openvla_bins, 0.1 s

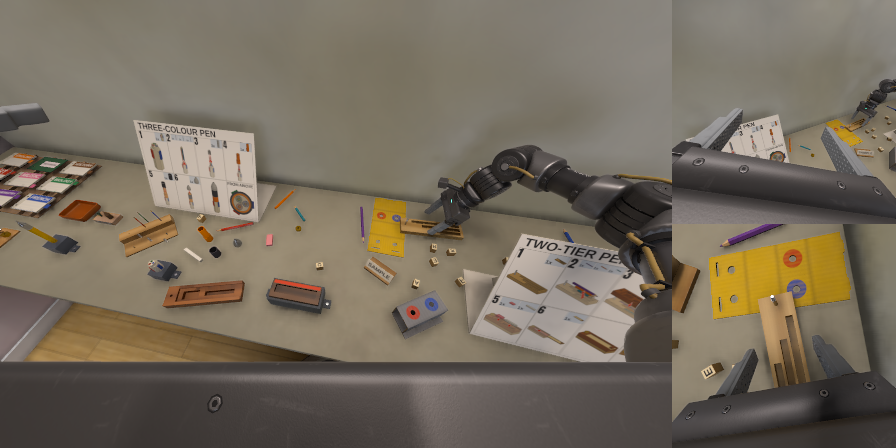R 319 -11 756, -44 48 76, 12 -80 58, 76. L -417 -169 279, 51 -51 69, 78 61 -13, 110. Base. Head 0 54. Camera 659, 0 -59 -81

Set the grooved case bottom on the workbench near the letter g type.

128 131 132 128 128 128 177 128 128 128 128 128 128 255 128 128 128 128 128
